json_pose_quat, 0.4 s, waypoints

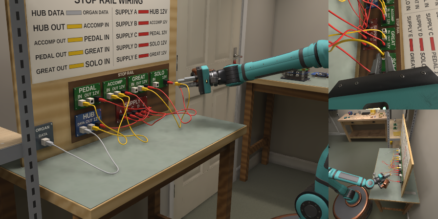R 602 -234 1050, 98 8 -16, 15 12 98, 11. Base. Camera 577 1347 1374, 6 -96 -27, -100 -6 1
{"arm": {"position": [0.602, -0.234, 1.050], "rotation": [0.464, 0.484, 0.588, 0.452], "gripper": 0.011}, "base": [0.000, 0.000, 0.000]}

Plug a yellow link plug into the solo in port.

{"arm": {"position": [0.631, -0.246, 1.030], "rotation": [0.476, 0.477, 0.526, 0.520], "gripper": 0.000}}
